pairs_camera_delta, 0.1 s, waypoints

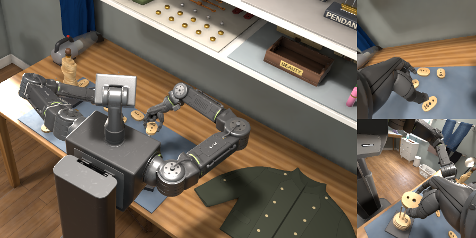R -109 35 1761, -19 92 34, -97 -24 9, 26, tips 13 14 105, 12 65 105, 6 38 52, -8 36 47, -18 35 43. L -263 -40 2050, 34 70 63, -11 69 -71, 38, tips 12 -5 104, 12 -74 105, 5 -36 62, -8 -34 56, -18 -32 50. Base. Camera 1596, 11 -71 -70

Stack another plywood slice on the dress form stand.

R: position x=-9 y=+16 z=-1 rotation rx=-0.1 ry=-0.8 rz=+0.1 grip=-15 thumb thumb_x=+0 thumb_y=+10 thumb_z=-2 index index_x=+1 index_y=-10 index_z=-2 middle middle_x=+0 middle_y=+0 middle_z=+0 ring ring_x=+0 ring_y=-1 ring_z=+0 little little_x=+0 little_y=+0 little_z=+0 | L: position x=+0 y=+0 z=+0 rotation rx=+0.1 ry=+0.3 rz=+0.5 thumb thumb_x=-1 thumb_y=+1 thumb_z=+0 index index_x=+0 index_y=+0 index_z=+0 middle middle_x=+0 middle_y=+0 middle_z=+0 ring ring_x=+0 ring_y=+0 ring_z=-1 little little_x=+1 little_y=-1 little_z=-1 | base forward=+0 left=-1 turn_left=+0.1
